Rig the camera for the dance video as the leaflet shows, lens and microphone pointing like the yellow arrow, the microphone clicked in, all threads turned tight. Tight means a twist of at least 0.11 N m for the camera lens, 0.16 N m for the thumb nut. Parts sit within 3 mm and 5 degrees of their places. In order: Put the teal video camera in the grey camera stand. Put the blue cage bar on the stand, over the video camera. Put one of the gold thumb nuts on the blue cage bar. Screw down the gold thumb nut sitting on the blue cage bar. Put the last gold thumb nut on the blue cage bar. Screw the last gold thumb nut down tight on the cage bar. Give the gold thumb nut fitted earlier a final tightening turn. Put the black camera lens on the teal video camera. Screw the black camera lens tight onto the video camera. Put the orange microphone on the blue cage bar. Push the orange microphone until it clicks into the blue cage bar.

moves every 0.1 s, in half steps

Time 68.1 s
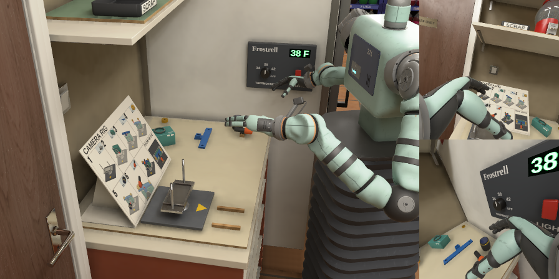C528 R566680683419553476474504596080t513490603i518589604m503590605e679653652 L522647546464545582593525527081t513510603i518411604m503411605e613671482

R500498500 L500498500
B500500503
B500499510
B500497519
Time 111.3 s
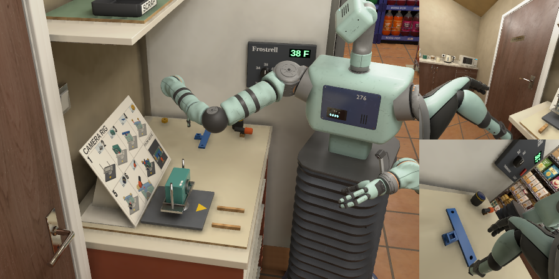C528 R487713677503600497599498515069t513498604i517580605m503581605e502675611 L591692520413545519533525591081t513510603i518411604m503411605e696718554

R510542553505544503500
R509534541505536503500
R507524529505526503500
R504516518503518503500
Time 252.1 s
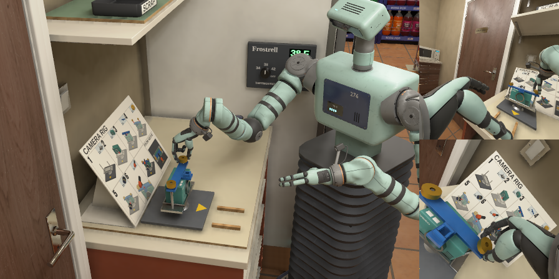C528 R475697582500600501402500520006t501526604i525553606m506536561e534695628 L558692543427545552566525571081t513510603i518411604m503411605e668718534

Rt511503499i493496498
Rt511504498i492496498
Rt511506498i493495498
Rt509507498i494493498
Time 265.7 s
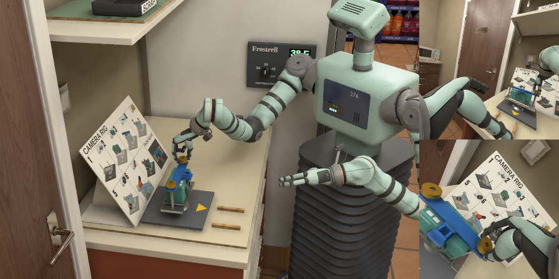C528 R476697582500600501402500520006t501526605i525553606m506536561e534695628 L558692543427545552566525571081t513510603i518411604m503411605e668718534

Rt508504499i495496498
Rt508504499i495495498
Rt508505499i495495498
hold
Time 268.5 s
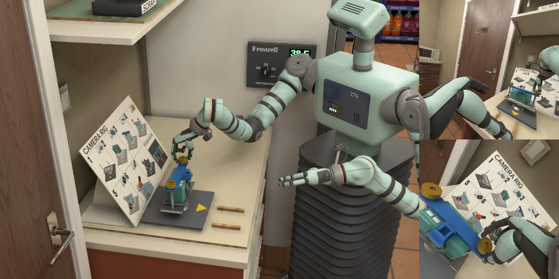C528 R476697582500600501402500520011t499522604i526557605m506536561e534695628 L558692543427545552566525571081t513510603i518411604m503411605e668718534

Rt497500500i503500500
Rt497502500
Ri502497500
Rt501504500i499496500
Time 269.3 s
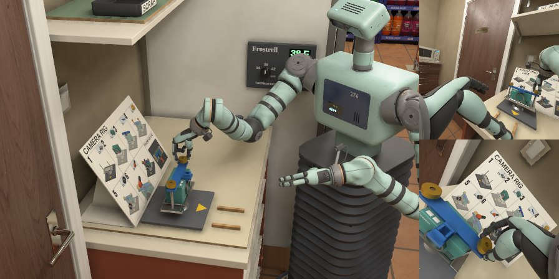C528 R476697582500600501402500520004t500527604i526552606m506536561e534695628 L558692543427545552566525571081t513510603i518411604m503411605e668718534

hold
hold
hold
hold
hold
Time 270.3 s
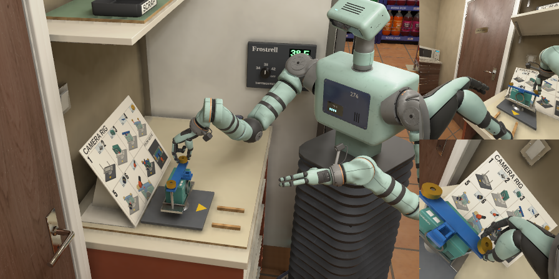C528 R476697582500600501402500520005t500526604i525553605m506536561e534695628 L558692543427545552566525571081t513510603i518411604m503411605e668718534

Rt497496500i504504500
Rt500494500i500506500
Rt506493500i493507500
Rt512493500i488507500
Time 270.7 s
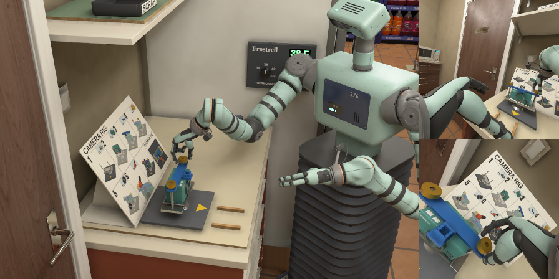C528 R476697582500600501402500520014t499521604i526559605m506536561e534695628 L558692543427545552566525571081t513510603i518411604m503411605e668718534

Rt513495500i487505500
Rt500501500i500499500
Rt504499500i497500500m500500501
Rt504498500i497500500m500500502
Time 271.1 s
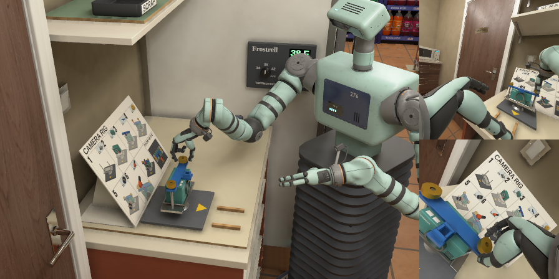C528 R476697582500600501402500520018t507518604i519562605m506536561e534695628 L558692543427545552566525571081t513510603i518411604m503411605e668718534

Rt506505500i494501500
Rt503506500i497497500
Rt501505500i499496500
Rt500505500i500495500
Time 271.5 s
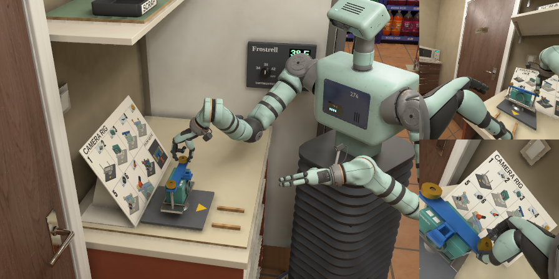C528 R476697582500600501402500520015t513521605i513561605m506536563e534695628 L558692543427545552566525571081t513510603i518411604m503411605e668718534

Rt500499500i500495500
Rt500501500i500498500
Rt500506499i500495499m500500498
Rt501508498i501494498m500500497
Rt501509498i501492498
Rm500500497
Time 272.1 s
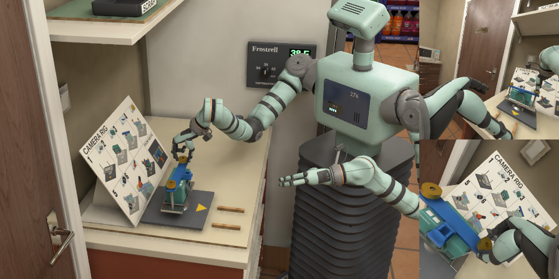C528 R476697582500600501402500520012t513522605i513558605m506536560e534695628 L558692543427545552566525571081t513510603i518411604m503411605e668718534

Rm500500497
hold
Rm500500497
hold
hold
Rt500508498m500501498
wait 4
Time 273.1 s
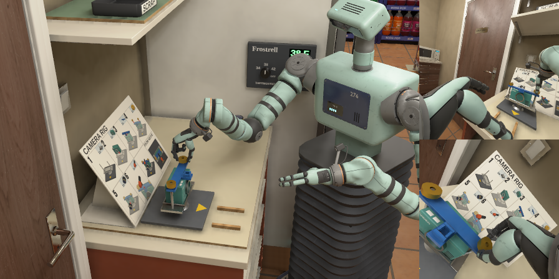C528 R476697582500600501402500520013t513522604i513558605m506537554e534695628 L558692543427545552566525571081t513510603i518411604m503411605e668718534

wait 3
Rt500504499i500496499m500500501
Rt500496500i500504500m500500502
Rt499495500i502505500
Rt494497500i507503500m500500502
Rt488502500i512499500m500500502
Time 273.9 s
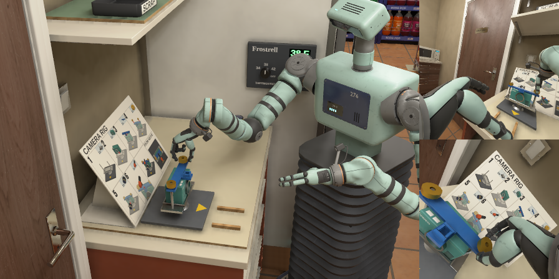C528 R476697582500600501402500520019t510518605i517562605m506537556e534695628 L558692543427545552566525571081t513510603i518411604m503411605e668718534

Rt484506500i514494500m500500502
Rt488508500i510492500m500500502
Rt496509500i504492500
Rt504510500i498491499
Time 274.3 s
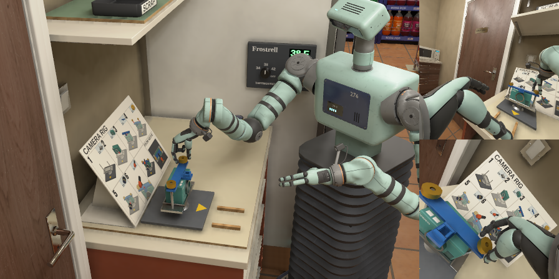C528 R475697582500600501402500520007t497526605i528554605m506537559e534695628 L558692543427545552566525571081t513510603i518411604m503411605e668718534

Rt507510499i494491498m500500501
Rt508506500
Rt508505500
Rt508504499i495496498m500500501
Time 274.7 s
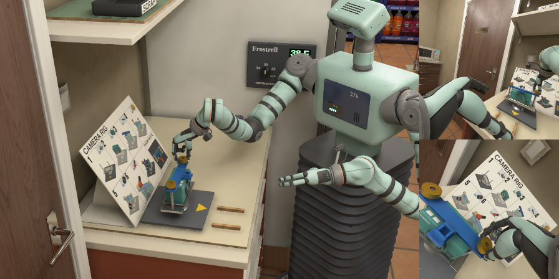C528 R475697582500600501402500520005t499527605i526552605m506537559e534695628 L558692543427545552566525571081t513510603i518411604m503411605e668718534

Rt509504499i494496498
Rt511504499i493497498
Rt512505498i493496498
Rt512506498i493495498
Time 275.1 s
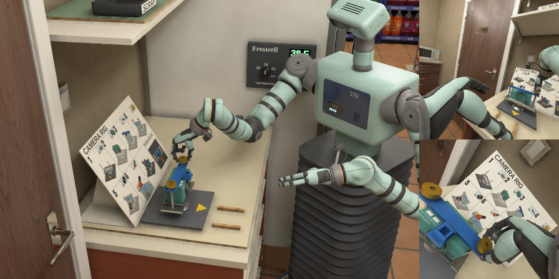C528 R475697582500600501402500520011t506523605i519557605m506537560e534695628 L558692543427545552566525571081t513510603i518411604m503411605e668718534

Rt511508498i494494498
Rt509509498
Rt505500500i497501500
Rt504497499i498504500
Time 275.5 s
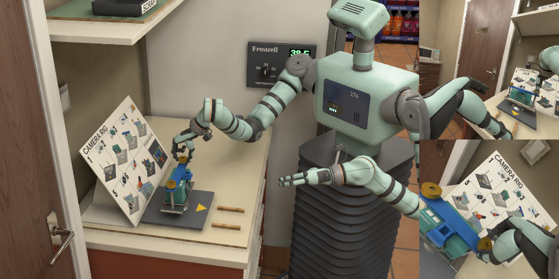C528 R476697582500600501402500520014t513521605i513559605m506537560e534695628 L558692543427545552566525571081t513510603i518411604m503411605e668718534

Rt502496499i498505500
Rt497497500i503503500
Rt489500500i510500500
Rt483505500i515495500
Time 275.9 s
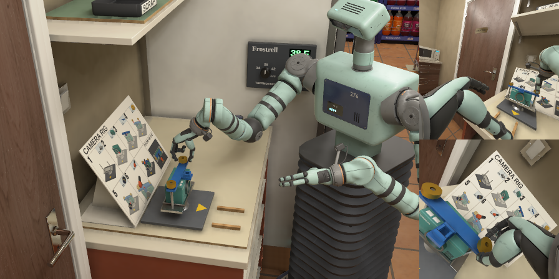C528 R476697582500600501402500520019t508518605i518562605m506537560e534695628 L558692543427545552566525571081t513510603i518411604m503411605e668718534

Rt484508500i514492500
Rt492509500i508492500
Rt500510500i500491499
Rt507510500i495491499
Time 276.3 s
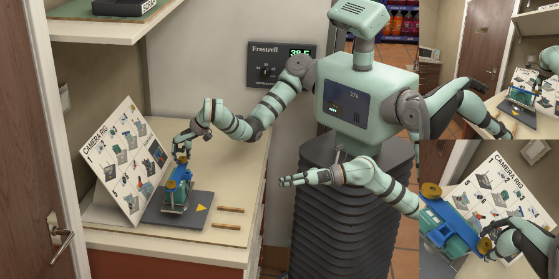C528 R476697582500600501402500520005t497527605i528553605m506537560e534695628 L558692543427545552566525571081t513510603i518411604m503411605e668718534

Rt508507500
Rt508505500i496495499
Rt508505499i495495498
Rt509504499i494496498
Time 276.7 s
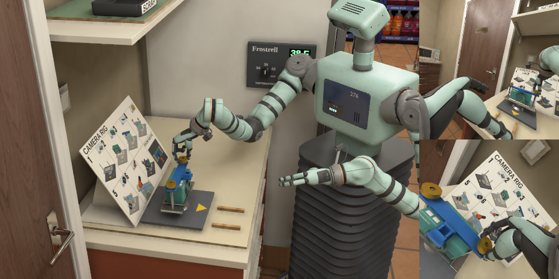C528 R476697582500600501402500520006t500527605i525553605m506537560e534695628 L558692544427545552566525571081t513510603i518411604m503411605e668718534

Rt510504499i493496498
Rt511505499i493496498
Rt512506498i493495498
Rt511507498i493494498
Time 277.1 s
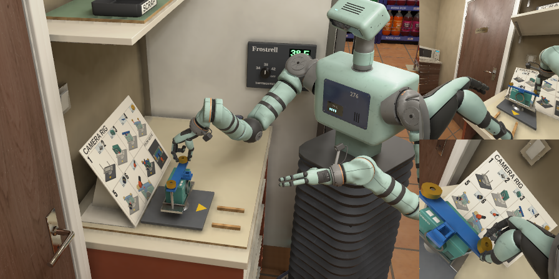C528 R475697582500600501402500520012t507522605i517558605m506537560e534695628 L558692543427545552566525571081t513510603i518411604m503411605e668718534

Rt511508498
Rt506500500i496500500
Rt504498500i498503500
Rt502496500i498505500
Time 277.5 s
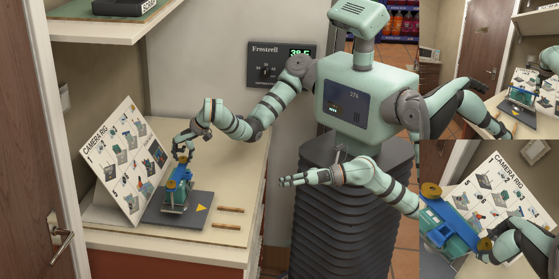C528 R476697582500600501402500520016t513520605i512560605m506537560e534695628 L558692543427545552566525571081t513510603i518411604m503411605e668718534

Rt499497500i501504500
Rt492499500i507501500
Rt486503500i514497500
Rt484507500i516493500
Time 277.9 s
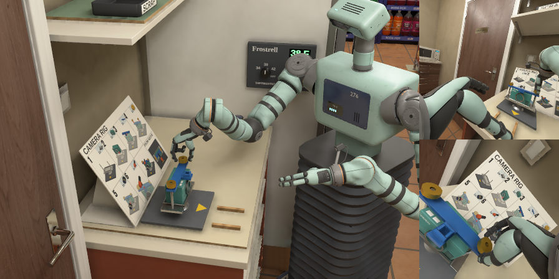C528 R476697582500600501402500520017t504519605i521561606m506537560e534695628 L558692543427545552566525571081t513510603i518411604m503411605e668718534

Rt489508499i511492499
Rt497509499i503491499
Rt504510500i496491499
Rt507510500i494491499
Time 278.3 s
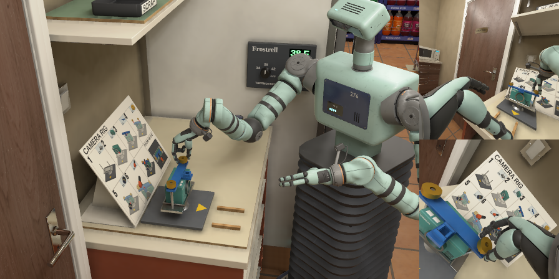C528 R476697582500600501402500520005t498527605i527552605m506537560e534695628 L558692543427545552566525571081t513510603i518411604m503411605e668718534

Rt507506500i495494499
Rt508505499i496495498
Rt509504499i495495498
Rt510504499i494496498
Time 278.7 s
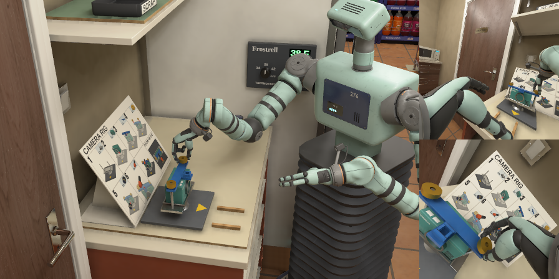C528 R475697582500600501402500520007t500526604i525553605m506537560e534695628 L558692543427545552566525571081t513510603i518411604m503411605e668718534

Rt511504499i493496498
Rt511505499i492496498
Rt511507498i492495498
Rt511508498i494493498
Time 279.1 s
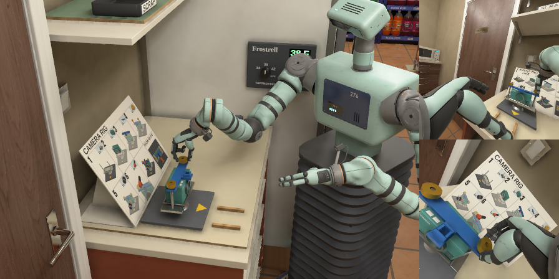C528 R475697582500600501402500520013t508522605i516558605m506537560e534695628 L558692543427545552566525571081t513510603i518411604m503411605e668718534

Ri496492498
Rt505500500i497501500
Rt503497500i498504500
Rt501496500i499504500
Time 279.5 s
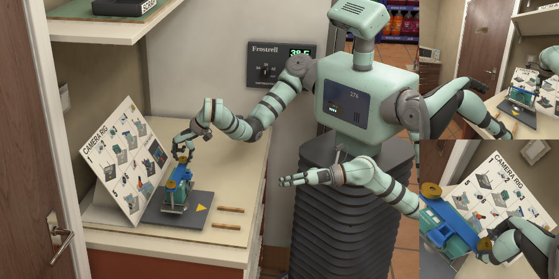C528 R476697582500600501402500520016t514520605i512561605m506537560e534695628 L558692543427545552566525571081t513510603i518411604m503411605e668718534

Rt496497500i505503500
R501498503t488501500i511499500
Rt484506500i516495500
Rt486508499i514493500
